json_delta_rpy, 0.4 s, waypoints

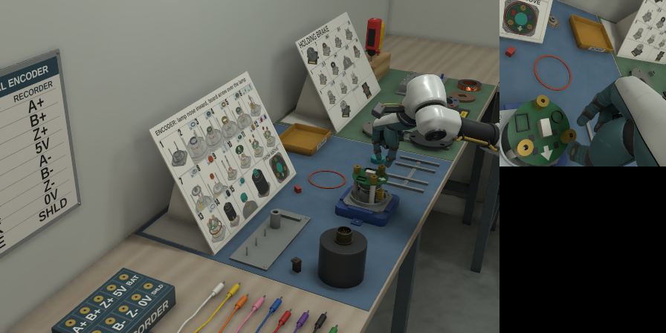R 472 -362 128, 0 0 -100, 0 -100 0, 11, tips 14 29 124, 15 65 126, 6 44 72, -10 40 64, -22 39 56. Base. Camera 1256 756 797, -33 -82 -46, -93 37 0

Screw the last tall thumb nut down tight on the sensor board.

{"arm": {"position": {"x": 0.4, "y": 0.0, "z": 5.4}, "grip": 0.12, "thumb": {"thumb_x": 0.0, "thumb_y": -2.1, "thumb_z": 0.5}, "index": {"index_x": -0.5, "index_y": 2.1, "index_z": 0.5}, "middle": {"middle_x": 0.3, "middle_y": -0.3, "middle_z": 2.8}, "ring": {"ring_x": 0.0, "ring_y": -0.3, "ring_z": 1.3}, "little": {"little_x": 0.8, "little_y": 0.0, "little_z": 3.0}}, "base": {"forward": 0.1, "left": 0.0, "turn_left": 0.0}}
